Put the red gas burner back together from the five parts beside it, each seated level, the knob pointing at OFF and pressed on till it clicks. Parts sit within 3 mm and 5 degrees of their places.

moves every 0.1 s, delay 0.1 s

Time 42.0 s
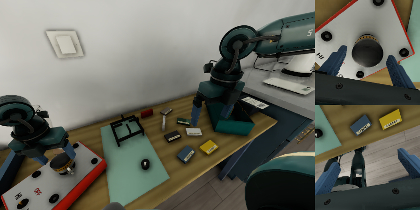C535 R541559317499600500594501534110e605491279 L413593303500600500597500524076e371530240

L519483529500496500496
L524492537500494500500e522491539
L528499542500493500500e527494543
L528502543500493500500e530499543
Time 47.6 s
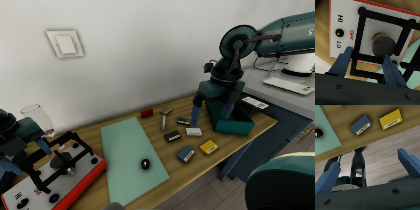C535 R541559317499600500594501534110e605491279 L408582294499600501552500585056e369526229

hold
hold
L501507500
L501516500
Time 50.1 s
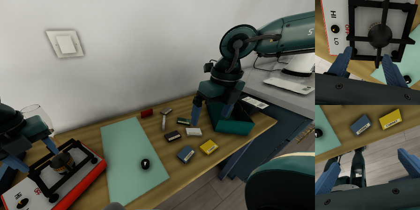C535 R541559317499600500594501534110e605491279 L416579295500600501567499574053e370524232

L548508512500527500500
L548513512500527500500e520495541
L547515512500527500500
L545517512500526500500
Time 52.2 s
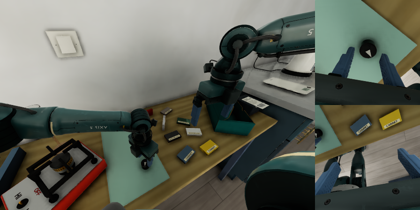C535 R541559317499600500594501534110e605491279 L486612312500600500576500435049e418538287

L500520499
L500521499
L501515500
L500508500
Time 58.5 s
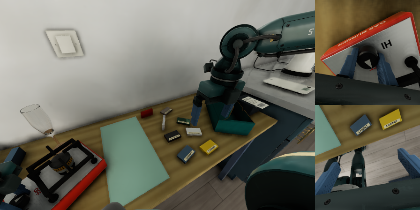C535 R541559317499600500594501534110e604491279 L398606277500600501467499594034e366537209

hold
L499500500
L499498500
L499497500
hold
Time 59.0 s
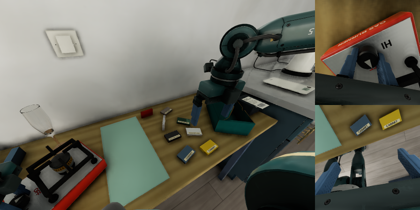C535 R541559317499600500594501534110e605491279 L398606276501600501467499594034e366537209

hold
L499497500500500500515
hold
hold
hold
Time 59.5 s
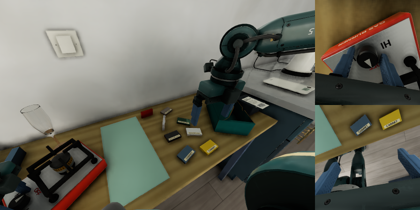C535 R541559317499600500594501534110e605491279 L398606276500600501467499594049e366537209

L500495500
L500486500
L499475498500500500540
L497466494500500500540
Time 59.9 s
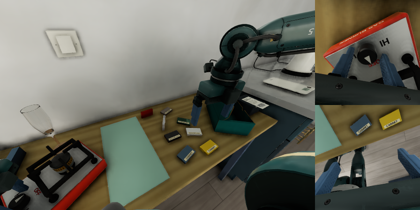C535 R541559317499600500594501534110e605491279 L397600276500600501467499594054e366536207

L494461490500500500540
L492463486500500500540
L492468486499500500538
L495476490
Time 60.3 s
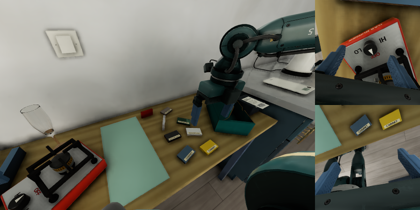C535 R541559317499600500594501534110e605491279 L395586272501600501467499594085e367536202

L498485495
L499494499
hold
hold
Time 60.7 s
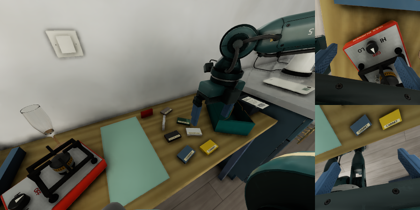C535 R541559317499600500594501534110e605491279 L394580270500600500467500594110e367536200

hold
hold
hold
hold
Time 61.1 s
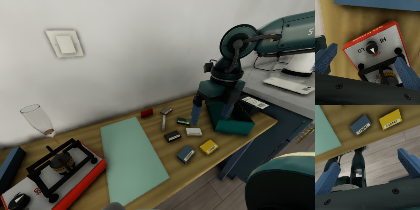C535 R541559317499600500594501534110e605491279 L394581270500600500467500594110e367536200

hold
hold
hold
hold
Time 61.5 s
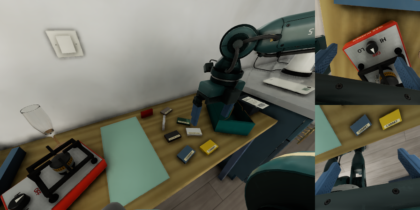C535 R541559317499600500594501534110e605491279 L394581270500600500467500594110e367536200

done
